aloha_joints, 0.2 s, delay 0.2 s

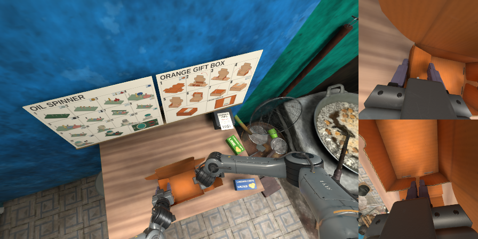R joints 31 34 -89 94 -52 -48 36, 251 -134 920, 1 0 -100, 99 11 1, 9. L joints 3 25 -89 88 48 -48 57, 250 65 910, 55 -6 -83, 11 -98 14, 49. Torso joints 734. Base. Head -12 66. Camera 218 -13 1844, 40 -9 -91, -21 -98 0
[0.059, 0.440, -1.554, 1.544, 0.840, -0.840, 0.997, 0.52, 0.544, 0.586, -1.548, 1.637, -0.901, -0.839, 0.620, 0.09, 0.734, 0.000, 0.000, 0.000, -0.210, 1.151]

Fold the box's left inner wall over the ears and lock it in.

[0.067, 0.441, -1.564, 1.507, 0.805, -0.826, 1.037, 0.45, 0.538, 0.576, -1.560, 1.609, -0.874, -0.828, 0.598, 0.15, 0.733, 0.000, 0.000, 0.000, -0.210, 1.151]
